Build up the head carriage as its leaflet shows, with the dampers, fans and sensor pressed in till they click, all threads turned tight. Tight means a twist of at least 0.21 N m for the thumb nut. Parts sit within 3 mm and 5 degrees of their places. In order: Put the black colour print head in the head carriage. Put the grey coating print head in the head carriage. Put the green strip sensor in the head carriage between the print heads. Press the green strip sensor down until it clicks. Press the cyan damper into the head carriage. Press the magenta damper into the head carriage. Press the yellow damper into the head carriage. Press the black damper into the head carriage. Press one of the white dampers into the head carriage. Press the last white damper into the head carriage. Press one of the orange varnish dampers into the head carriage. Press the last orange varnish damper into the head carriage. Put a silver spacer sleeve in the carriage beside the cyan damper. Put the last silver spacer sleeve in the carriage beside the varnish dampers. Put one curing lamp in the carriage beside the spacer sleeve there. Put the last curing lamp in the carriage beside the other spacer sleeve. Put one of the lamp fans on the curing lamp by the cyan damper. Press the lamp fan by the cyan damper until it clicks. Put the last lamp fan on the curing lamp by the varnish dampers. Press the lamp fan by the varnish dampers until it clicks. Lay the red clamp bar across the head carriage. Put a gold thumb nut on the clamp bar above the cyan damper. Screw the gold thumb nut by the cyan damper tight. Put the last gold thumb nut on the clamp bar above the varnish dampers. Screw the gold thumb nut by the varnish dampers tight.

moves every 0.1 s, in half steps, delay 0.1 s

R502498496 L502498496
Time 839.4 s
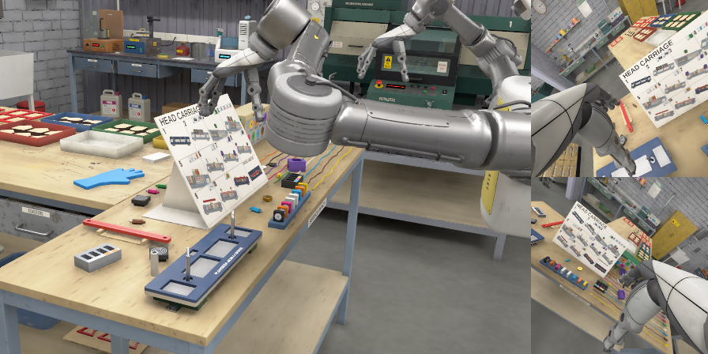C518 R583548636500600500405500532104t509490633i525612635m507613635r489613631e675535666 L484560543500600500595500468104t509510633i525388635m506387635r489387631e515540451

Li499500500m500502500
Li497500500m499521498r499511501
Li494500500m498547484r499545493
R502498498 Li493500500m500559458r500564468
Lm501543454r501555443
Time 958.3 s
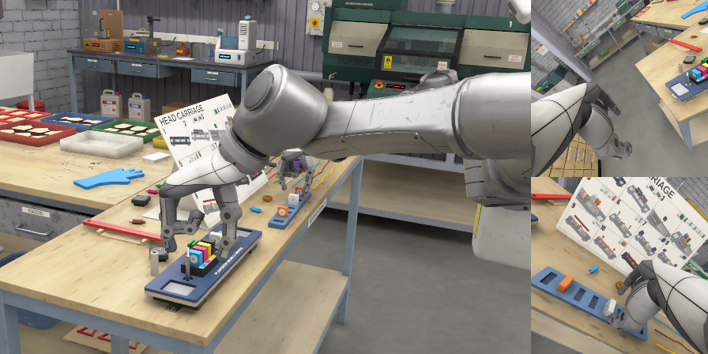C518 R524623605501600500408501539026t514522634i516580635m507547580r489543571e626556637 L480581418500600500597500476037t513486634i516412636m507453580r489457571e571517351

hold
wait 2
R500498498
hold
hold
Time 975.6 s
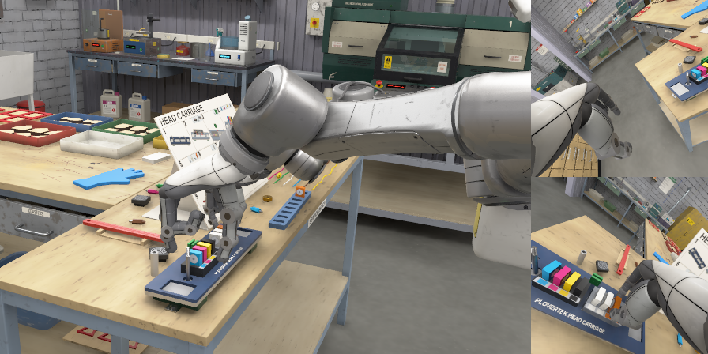C518 R482618521500600501409499541009t516532633i517567635m507549568r489547561e557560584 L480581417500600500597500476037t513486634i516412636m507453580r489457571e570517351

R508528502t506544477m500500499r500500499
R506534502t505542478
R506536502t505541478
Rt505541478
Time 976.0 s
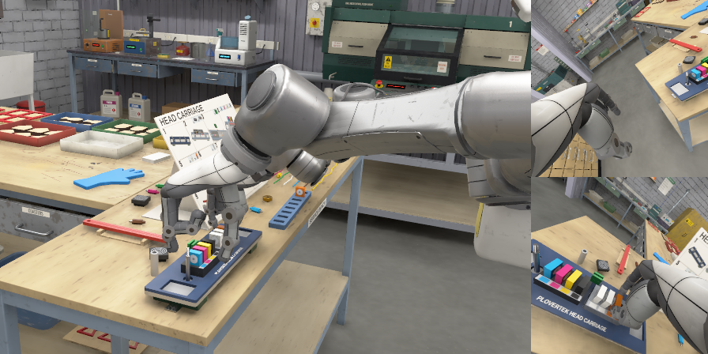C518 R483619521498600501409498541007t516536632i516571635m507549568r489547560e557562585 L481580417500600500597500476037t513486634i516412636m507453580r489457571e570517351

Rt505541478
Rt505541479
Rt505540479
R502522504t502522492i505472491
R500504504t500499500i500499500e498490498
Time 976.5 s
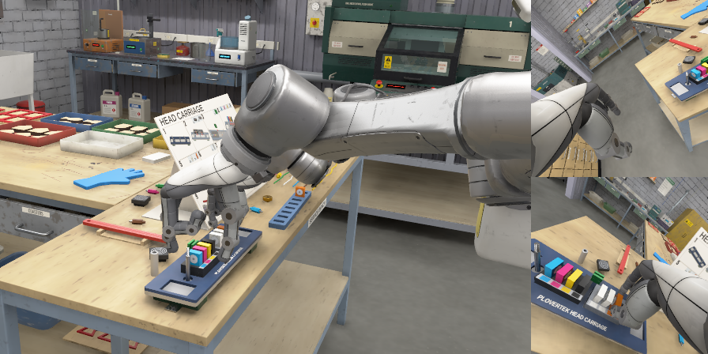C518 R483619521498600501409498541007t516536632i517571635m507549567r489547560e557562585 L481581417500600500597500476037t513486634i516412636m507453580r489457571e570517351

R500496504i499501500
R502496502
R504488502t500502499i499502500
R504474502t500502499i500502500
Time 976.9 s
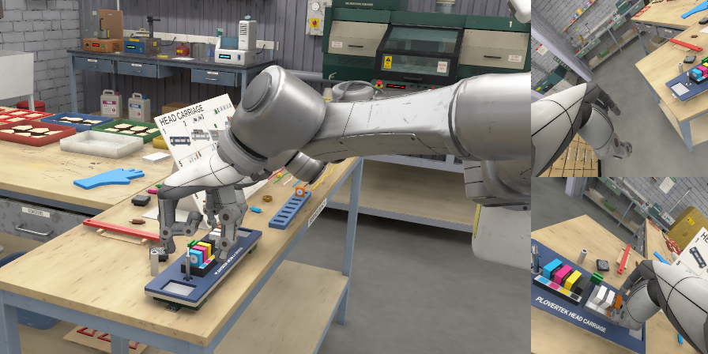C518 R482618521500600501409500542012t516533632i516573635m507549567r489547560e557559585 L480581417500600500597500476037t513486634i516412636m507453580r489457571e570517351

R511466517t499497500i500505500m500500501r500500501
R522466541t498489501i500509500m500499506r500498505
R536476572i500507500r500497507
R547486595t498492501i500503500m500500506r500497507e550486581
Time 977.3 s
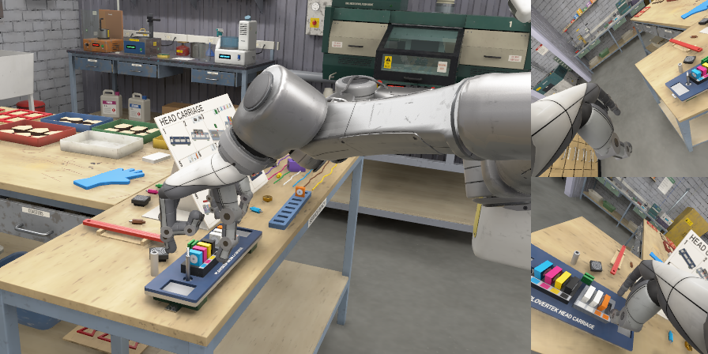C518 R486612529500600501409499541023t514525633i516581635m507548572r489545564e561556593 L480581417500600500597500476037t513486634i516412636m507453580r489457571e571517351

R552492607i500499500m500500506r500499506
R554496611500498498500m500500506r500500504
R556502611t500499501m500499505r500500503
R554504611m500500502e582494578
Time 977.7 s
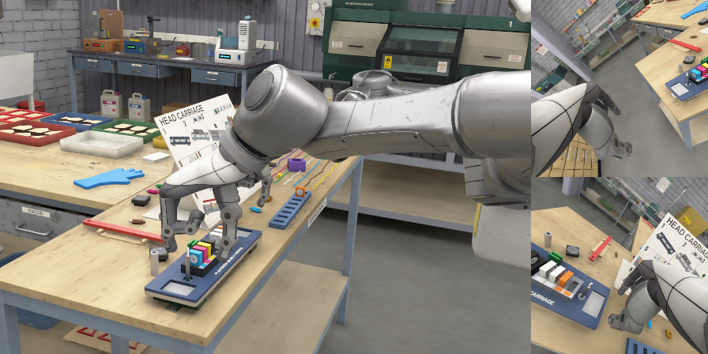C518 R497611552500600501409500541026t514522634i516580635m507547579r489543570e576555612 L480581418500600500597500476037t513486634i516412636m507453580r489457571e571517351

R554504613m500500501e592492575
R554504613500498500500e594490569
R554506611e599492561
R554510611e599494553
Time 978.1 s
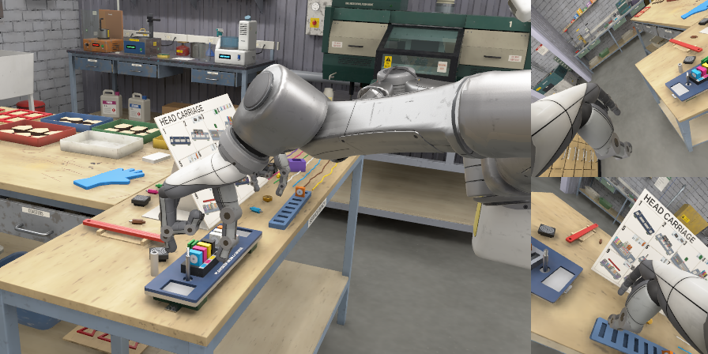C518 R508613575500600501408499540026t514521634i516580635m507547580r489543571e597553627 L480581417500600500597500476037t513486634i516412636m507453580r489457571e571517351

R554510611e600490547
R554510611498498498500
R554512611
R554516609
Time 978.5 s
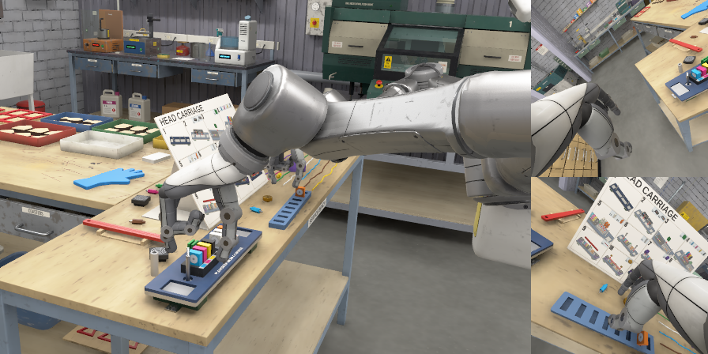C518 R519615598501600500408501539026t514521634i516580635m507547580r489543571e619551635 L480581417500600500597500476037t513486634i516412636m507453580r489457571e571517351

R551518605e583490516
R547520595e573490512
R536522572e556494509
R524526545e528502503
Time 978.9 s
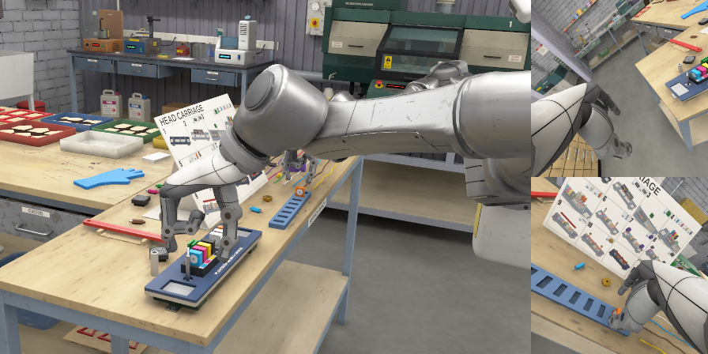C518 R529620618500600500408501539026t514521634i516580635m507547580r489543571e635549638 L480580418500600500597500476037t513486634i516412636m507453580r489457571e570517351

R513522523
hold
hold
hold
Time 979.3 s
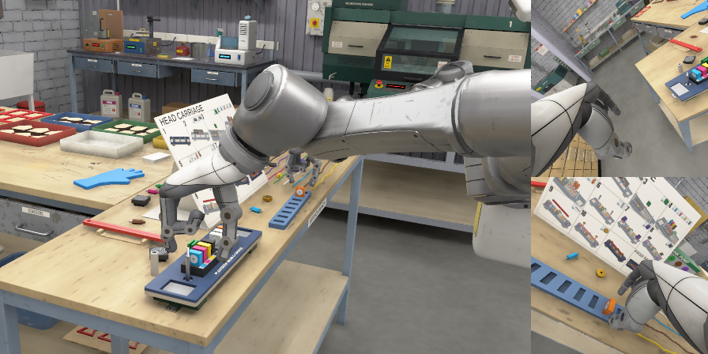C518 R530623621501600500408501539026t514521634i516580635m507547580r489543571e636550638 L480581418500600500597500476037t513486634i516412636m507453580r489457571e570517351

R502498498500498502500
hold
R502506500500500500500t501504500i501497500
R500516500t501505500i500495500
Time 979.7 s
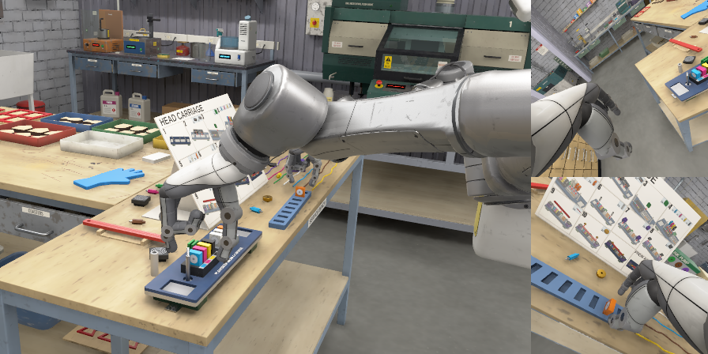C518 R530623621500600500408500538026t514522634i516580635m507547580r489543571e636550638 L480581418500600500597500476037t513486634i516412636m507453580r489457571e570517351

R500522500t501505500
R502522500t501505500i500496500
R502514500t501504500i500496500
R502506500t501504500i500496500
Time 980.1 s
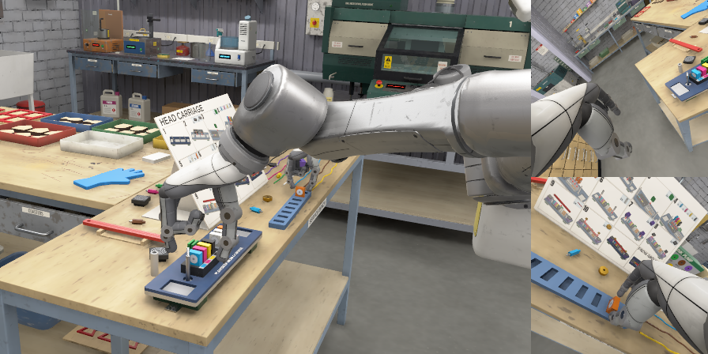C518 R530628621500600500408501538017t515528634i516575635m507547580r489543571e636553638 L480581418500600500597500476037t513486634i516412636m507453580r489457571e570517351

Rt501504500i500496500
Rt501504500i500496500
Rt501504500i500496500
Rt500501500i500499500
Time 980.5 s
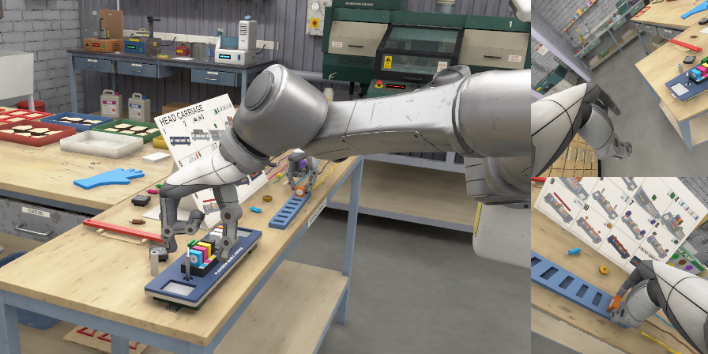C518 R530628621500600500408500538012t515531635i516571636m507547580r489543571e636553638 L480581418500600500597500476037t513486634i516412636m507453580r489457571e570517351

Rt500509498i501491498m500500499r500500499
Rt502517494i503483494m500500496r500500497
Rt502522492i504478492
Rt502521492m500500497r500500497
Rt502523493i503479493m500500497r500500497
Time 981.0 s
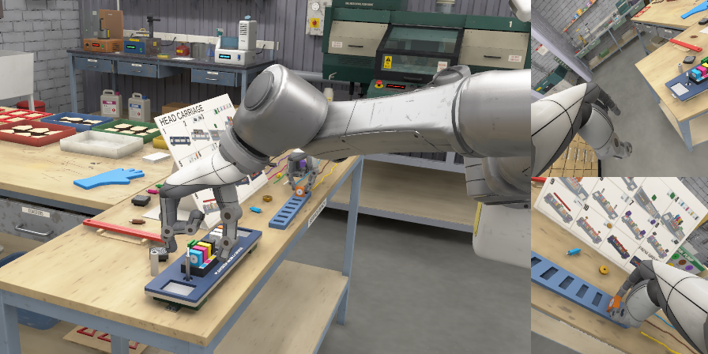C518 R530628621500600500408500538009t516533634i518569635m507547576r489543568e636553638 L480581418500600500597500476037t513486634i516412636m507453580r489457571e570517351

Rt502522493m500500497r500500497
Rt502522493m500500497r500500497
R502498498t502522492i502478492m500500497r500501497
Rt502522493m500500497r500501497
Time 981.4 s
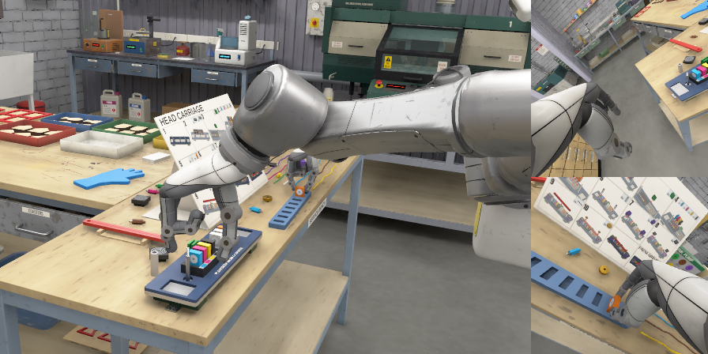C518 R530628621500600500408500538009t516533634i518570635m507548573r489543565e636553638 L480581418500600500597500476037t513486634i516412636m507453580r489457571e570517351

Rt502522493m500500497r500501497
Rt502522493m500500497r500501498
Rt502522493m500501498r500501498
Rt502522493m500501498r500501499
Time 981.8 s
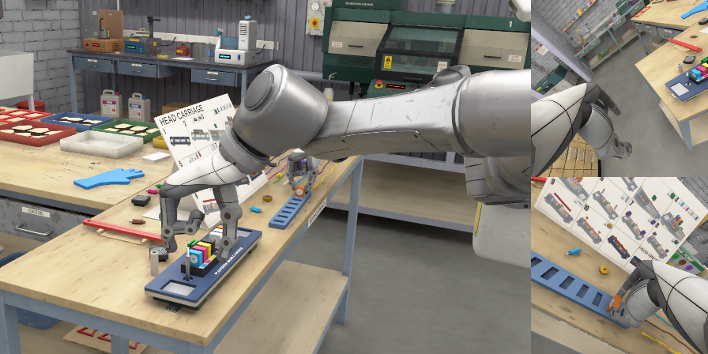C518 R530628620500600500408500538009t516533634i516570635m507548569r489545561e636553638 L480581418500600500597500476037t513486634i516412636m507453580r489457571e570517351

R502486498t502522492r500502499
R500472496t502522492
R495456486t502522492
R488448469t502522493
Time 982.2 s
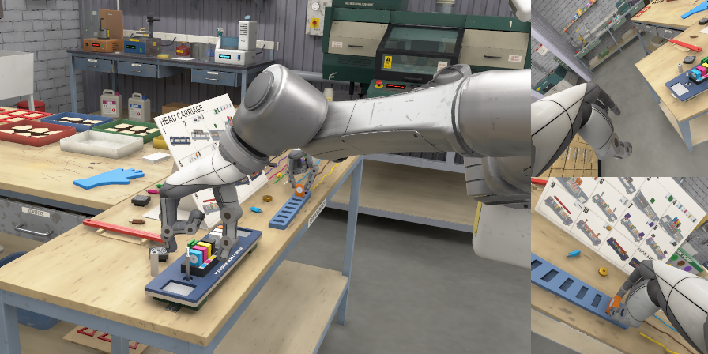C518 R530624620500600500408500538009t516533634i516570635m507549568r489547560e635551638 L480581418500600500597500476037t513486634i516412636m507453580r489457571e570517351

R473442438500502500500t502521493
R461442414t502521493e432484490
R453442397t502522493e411484481
R450446393t502522493e405484477
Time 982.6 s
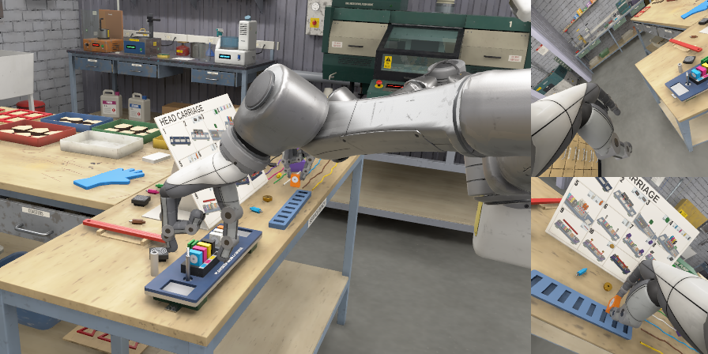C518 R523612606500600500408500539009t516533634i516570635m507549568r489547560e623547636 L480580418500600500597500476037t513486634i516412636m507453580r489457571e570516351

R450452389t502522492
R450454389t502522492
R450458389500502500500t502522492
R450462389t502521493e393488446
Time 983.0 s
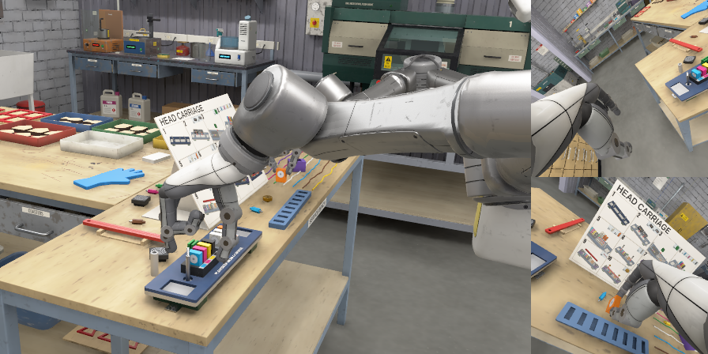C518 R512603583500600500408500539009t516534634i516570635m507549568r489547560e602545629 L480581418500600500597500476037t513486634i516412636m507453580r489457571e570517351

R448466387t501521493e395482438
R448472385t501521493
R448480385t501521493
R448486385500502502500t501521493
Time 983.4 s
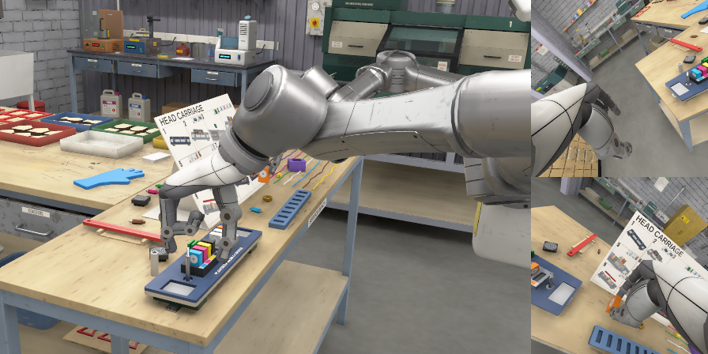C518 R500596559501600500409501540009t516533634i516570635m507549568r489547560e580543615 L480581417500600500597500476037t513486634i516412636m507453580r489457571e570517351

R448500385t501521493e411502409
R450516387t501521493e419506406
R457540402t501521493
R464562418t501521493
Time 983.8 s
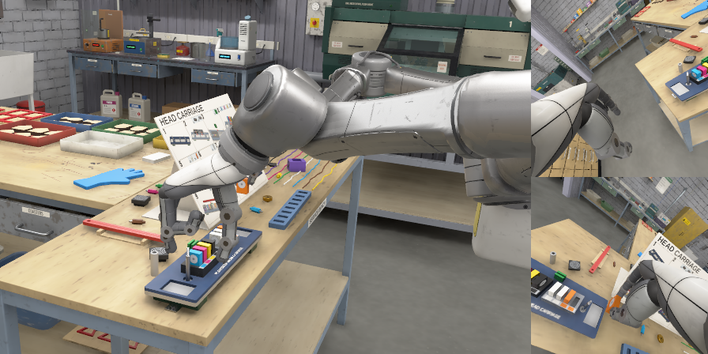C518 R488598535501600500409500541009t516533634i516570635m507549568r489547560e563544596 L480581417500600500597500476037t513486634i516412636m507453580r489457571e570517351

R477570449t501521493
R489562475t501521493i504478492
R500548494t501521493
R504530500t501521493
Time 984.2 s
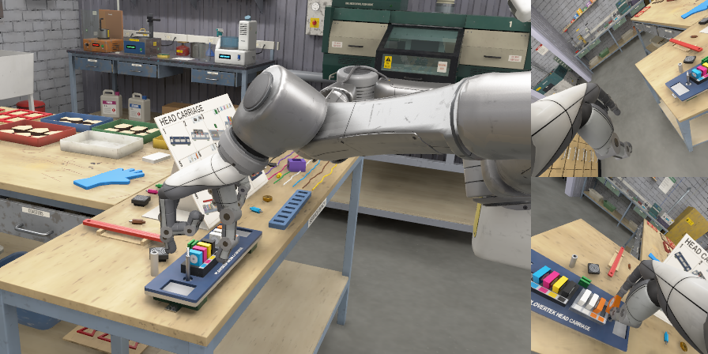C518 R484611525500600500409500541009t516533634i516570635m507549568r489547560e558553589 L480581417500600500597500476037t513486634i516412636m507453580r489457571e570517351

Rt501521493
R502502502t501521493
Rt501521493
R502498502500502500500t501521493
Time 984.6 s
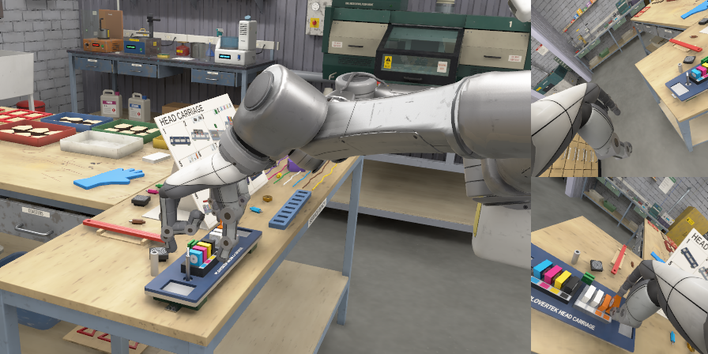C518 R484614525500600500409500541009t516533634i517570635m507549568r489547560e558555589 L480581417500600500597500476037t513486634i516412636m507453580r489457571e571517351

Rt501521493
Rt501521493
Rt501521493
Rt501521493
R504498502t501521493
Rt501521493
Rt501521493
Rt501521493
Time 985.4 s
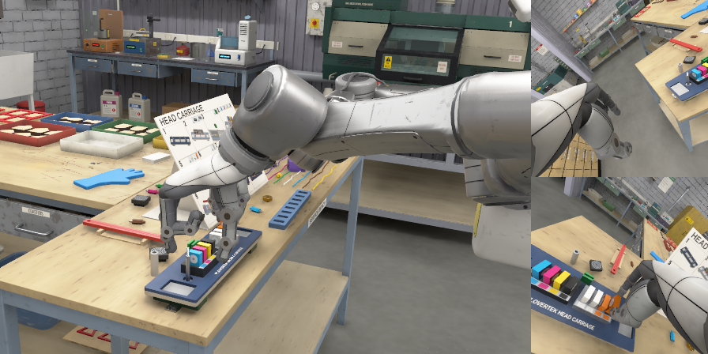C518 R484614525500600500409500542009t516533634i517570635m507549568r489547560e558555589 L480581417500600500597500476037t513486634i516412636m507453580r489457571e571517351

Rt501521493
Rt501521493
R504498500500498502500t501521493
R508500502502496504500t501521493
R508504502504496504500t501521493e502496502
R504506502t501521493
R502508500t501521493
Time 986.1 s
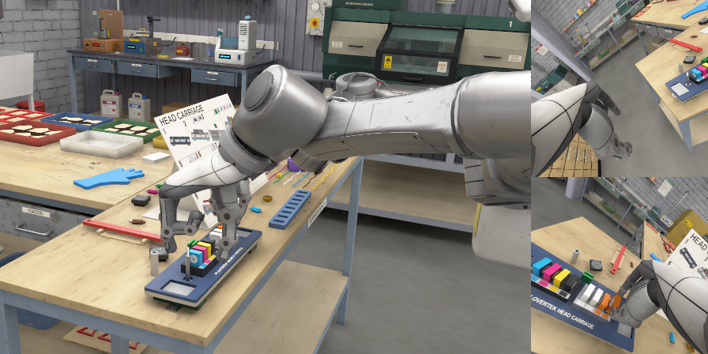C518 R484615526498600502408497540009t516533634i517570635m507549568r489547560e559554589 L480580418500600500597500476037t513486634i516412636m507453580r489457571e570516351

R504512500t501521493
R504510500t501521493
R502510500t501521493
R502506502t501521493
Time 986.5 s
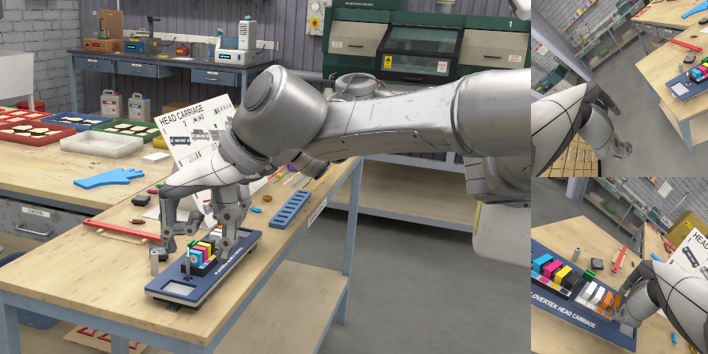C518 R484618526498600502408497540009t516533634i517570635m507549568r489547560e559556589 L480581417500600500597500476037t513486634i516412636m507453580r489457571e570516351

Rt501521493
Rt501521493
Rt501521493
Rt501521493
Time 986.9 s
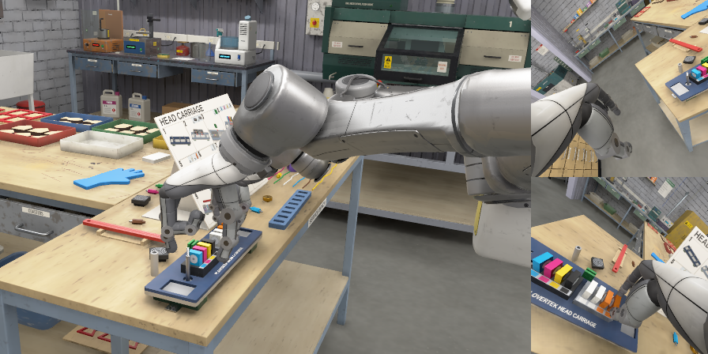C518 R484618526498600502408497540009t516533634i517570635m507549568r489547560e559556589 L480581417500600500597500476037t513486634i516412636m507453580r489457571e570516351

R504504500t503533486i506467485m500500501r500499501
R504506500t505544477i508456476
R506512500t505545476i509456475
R506516500t505545476i509455474r500500499
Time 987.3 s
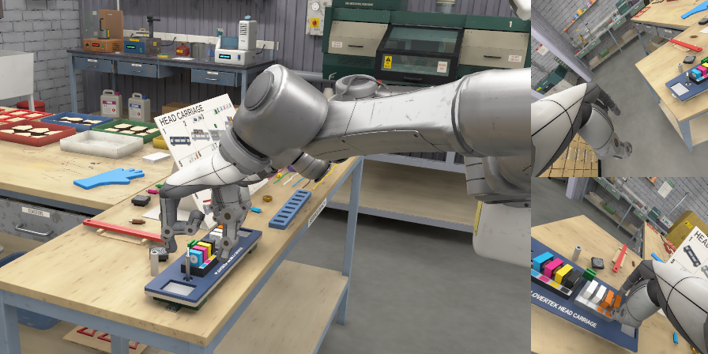C518 R484618526497600502408497540008t516535633i517570635m507549568r489546561e559557589 L480581417500600500597500476037t513486634i516412636m507453580r489457571e570516351

R506520502t505543477m500500499
R506524502t504541478i509452473r500501499
R506528502t505541477i509452474
R506532502t505541478i509452475
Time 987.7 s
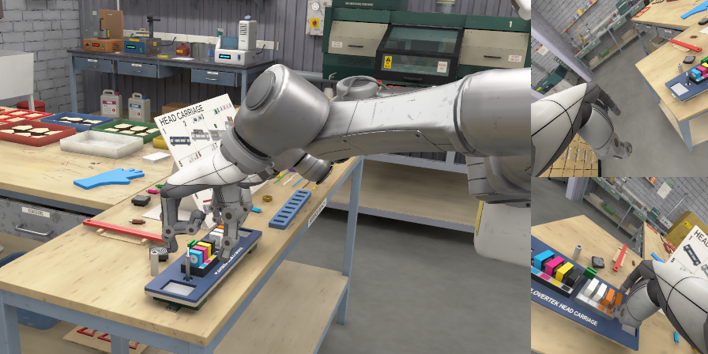C518 R485619525496600502408496540006t517538632i517573634m507549567r489547560e559558589 L480580417500600500597500476037t513486634i516412636m507453580r489457571e570516351

R506534502t505541477
Rt505540478
Rt505539478
Rt505539479
Rt505539479
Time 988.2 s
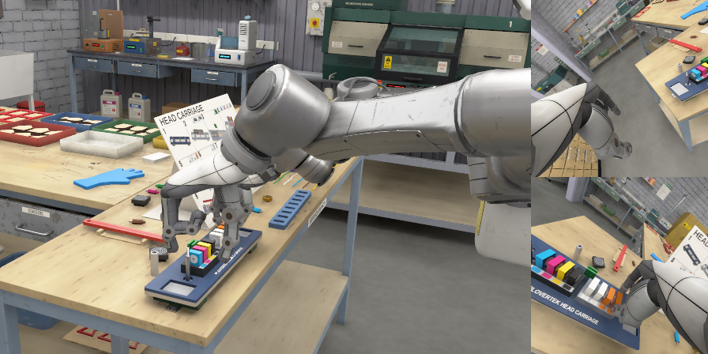C518 R485619525496600502408495539006t517540632i516574634m507548567r489547560e559559589 L481580417500600500597500476037t513486634i516412636m507453580r489457571e570516351

R502522504t502521492i504473492
R500504504t500499500i500499500
R500496504i500501500
R502496502
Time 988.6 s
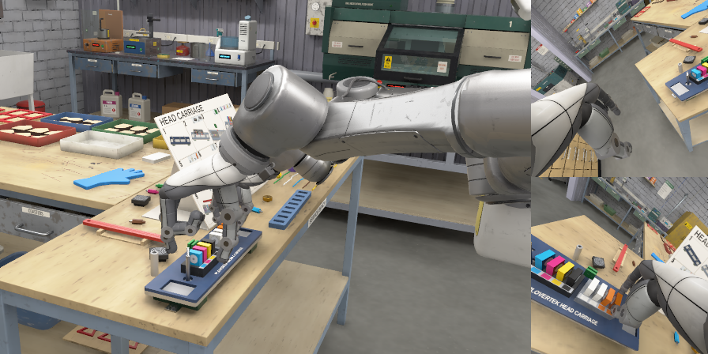C518 R485619526498600502408497540009t516536632i516575634m507548567r489547560e559558589 L480581417500600500597500476037t513486634i516412636m507453580r489457571e570516351

R504488502t500502499i500502500
R504476500t500501499e498482498
R492464494500498500500t500500499i500503500e493472490 Le496506500
R471460478500494500500e482472471
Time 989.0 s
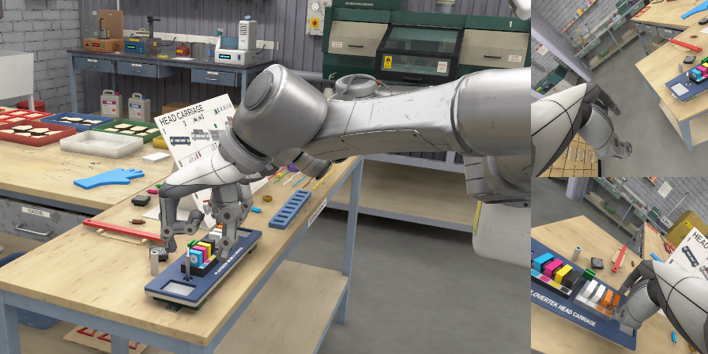C518 R484615525498600502408497539010t516536632i516577635m507548567r489547560e559554589 L480580418500600500597500476037t513486634i516412636m507453580r489457571e570516351

R444470459500484498500t499495501m500499504r500499503e475484451
R419480442498472498500t498491502i500500501m500499506r500497506e469492434
R407496433498466500500t498491503m499500507r500497507e466502420
R404508431498464500500t499493502m499500507r500498507e465514406
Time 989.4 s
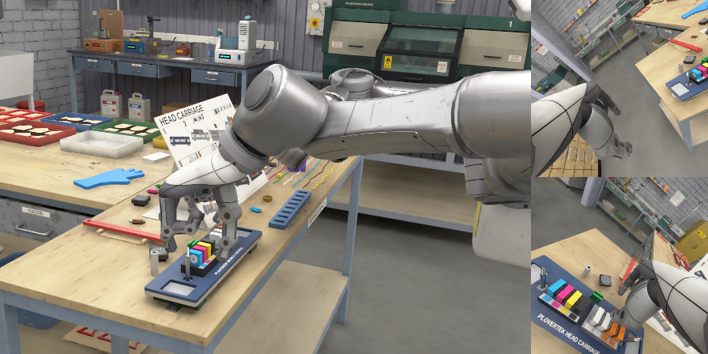C518 R469611514500600501403500523018t515529633i516579635m507548573r489544565e553552576 L480581417500600500597500476037t513486634i516412636m507453580r489457571e570517351

R407516435498464500500i500498500m499500506r500499505e469520400
R417524442498468502500m500499504r500500504e477526399 Le494498502
R438530457498478504500t500499500m500500502
R463532474m500500502
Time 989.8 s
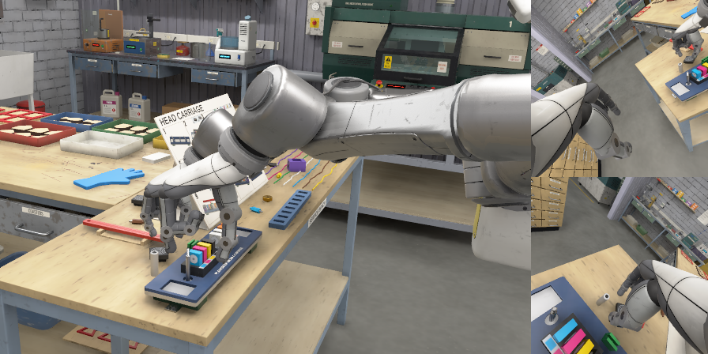C518 R451616502501600500400501502021t514526634i516578635m507547579r489543571e547556557 L480581417500600500597500476037t513486634i516412636m507453580r489457571e571517351

R487528489500496504500
R498514498
hold
hold
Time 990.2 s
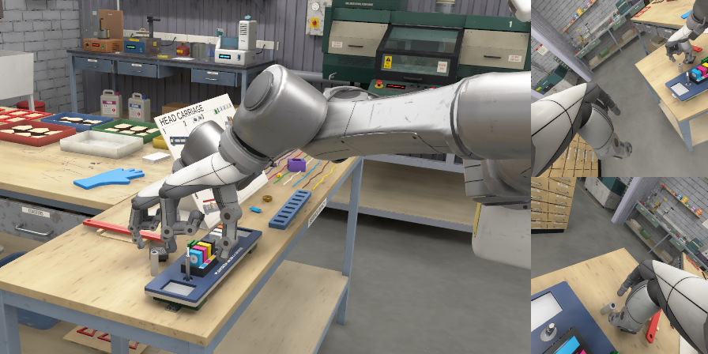C518 R449620501500600500400500500021t514525634i516578635m507547580r489544571e547559553 L480581418500600500597500476037t513486634i516412636m507453580r489457571e570517351

hold
R504510502t501504500i500496500
R502520502t501505500i500495500
R502522502i500495500
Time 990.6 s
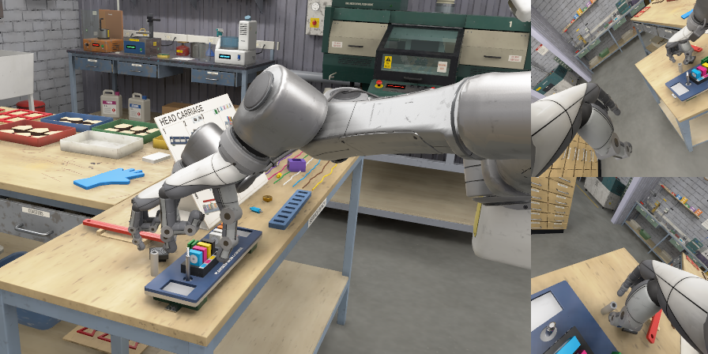C518 R449622501500600500400500500017t515528634i516575636m507547580r489544571e547560553 L480581417500600500597500476037t513486634i516412636m507453580r489457571e571517351

R504518500t501504500i500495500
R504510500t501504500i500495500
Ri500495500
Rt500504500i500494500
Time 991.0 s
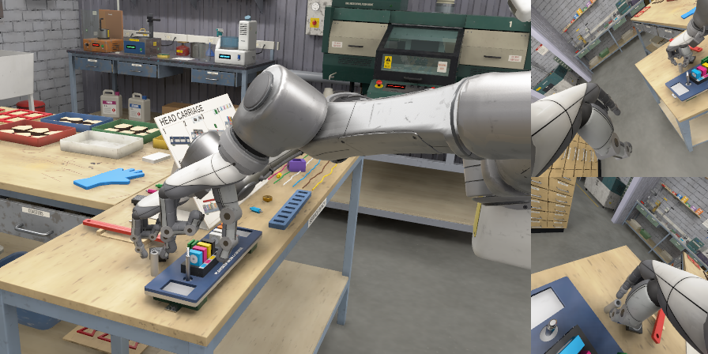C518 R449625501500600500400500500009t516533634i517570636m507547580r489544571e547562552 L480581417500600500597500476037t513486634i516412636m507453580r489457571e570517351

Rt500504500i500494500
R504498502t501504500i501494500
Rt501504500i501494500
Rt500504499i501495499
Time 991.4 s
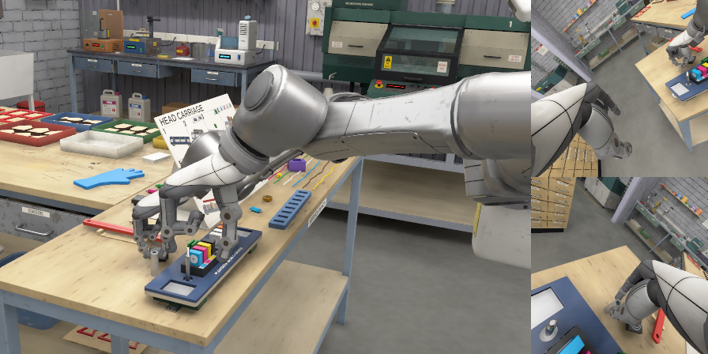C518 R449625501500600500400500500004t516535635i517564636m507547580r489544571e547562552 L480581417500600500597500476037t513486634i516412636m507453580r489457571e570517351

Rt501510497i502489496m500500497r500500497
Rt502517494i503484493
Rt502517494m500500496r500500497
Rt501511496i501490496m500500497r500500497
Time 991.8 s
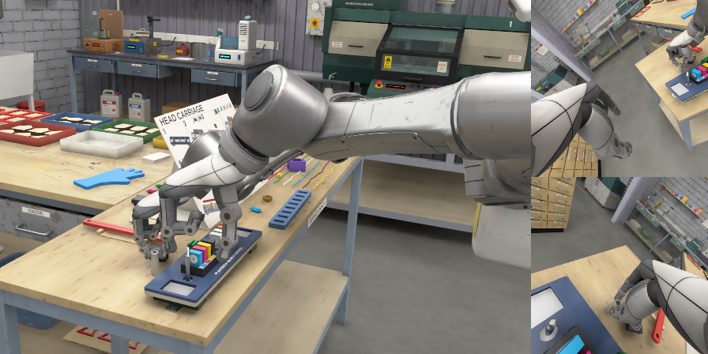C518 R449625501500600500400500500002t516537634i518563635m507547577r489544568e547562552 L480581417500600500597500476037t513486634i516412636m507453580r489457571e570517351

Rt501506498i500494498m500500497r500500497
R504494500m500500497r500500497
R504484500m500500497r500501497
R506472498m500500497r500501497
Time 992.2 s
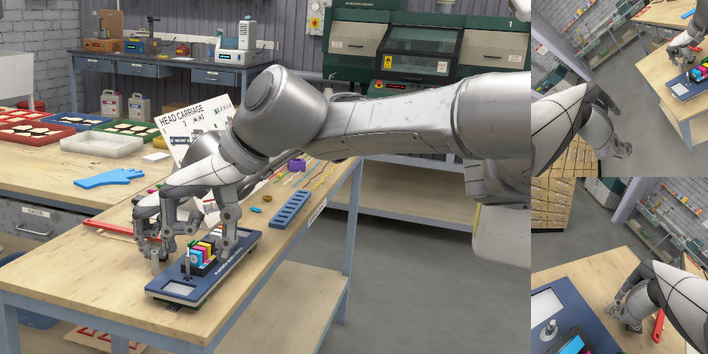C518 R449624501500600500400500500003t516536634i517563635m507547573r489544565e547562553 L480581417500600500597500476037t513486634i516412636m507453580r489457571e570517351

R515458491
R525446481m500500497r500501498e498464506
R540428468e499452510
R554416457t501508498i501493498m500501497r500501498e499446510
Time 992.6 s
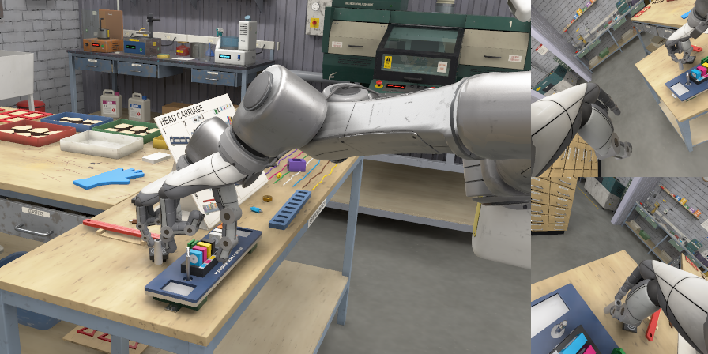C518 R453613497499600500400499500003t516536634i517563635m507548570r489545562e547554556 L480581417500600500597500476037t513486634i516412636m507453580r489457571e570516351

R563416449t501509497i501491497r500501499e500450502
R563426447t501511497i501489496r500501499e500456496
R555444453t502513496i502487495e499464488
R546466462t502514496i503486495m500500499e499478488
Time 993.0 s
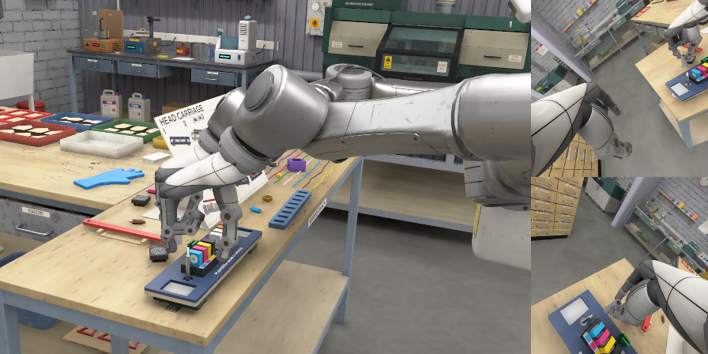C518 R465598486499600500400499500003t516536634i517563635m507549568r489546561e548545557 L480580417500600500597500476037t513486634i516412636m507453580r489457571e570516351

R529494478t502516495i503485495e499494488
R515508491t501511497i501490497e498506492
R506510498t501506498i500494498
hold
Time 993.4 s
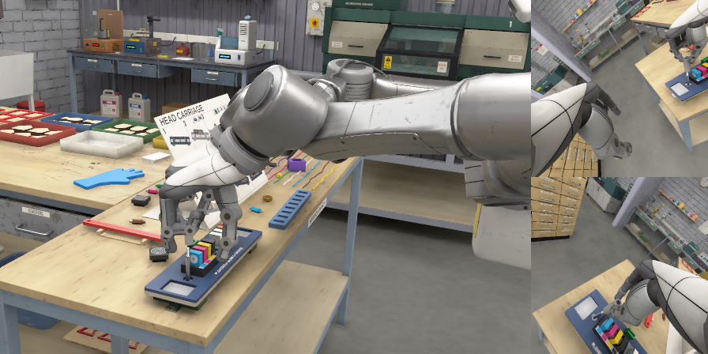C518 R468599483500600500400500500003t516537634i517564635m507548568r489547561e547544556 L480581417500600500597500476037t513486634i516412636m507453580r489457571e570517351

Rm500500501
hold
hold
R504498500500500504500
R504502498500500508500
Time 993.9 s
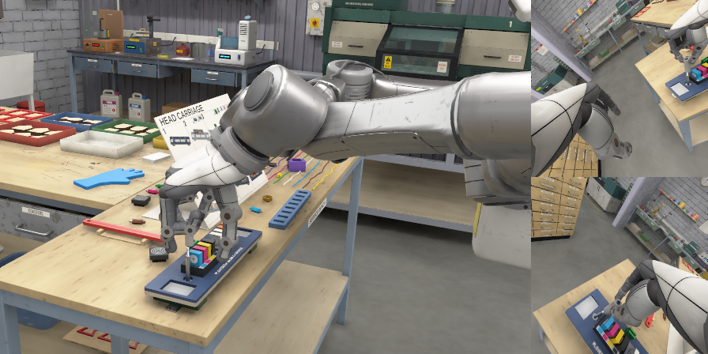C518 R468599483500600500400500500004t516536634i517564635m507548568r489547561e547545557 L480581417500600500597500476037t513486634i516412636m507453580r489457571e570517351

R504506500
R504508500
R502508500
R502510500
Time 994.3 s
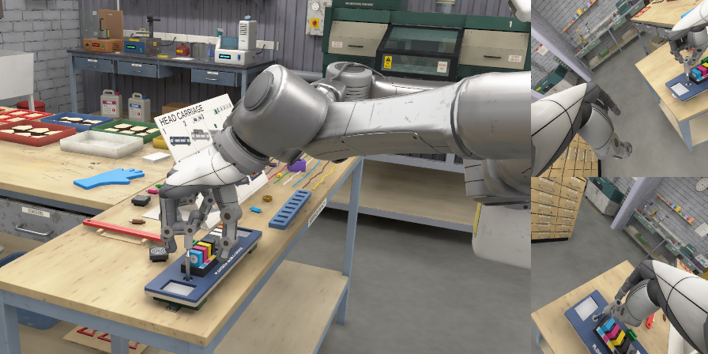C518 R468601483496600500400496500003t516536634i517564635m507548568r489547561e547546557 L480581417500600500597500476037t513486634i516412636m507453580r489457571e570517351

R504510502
R504508502
R504508502
R504508500
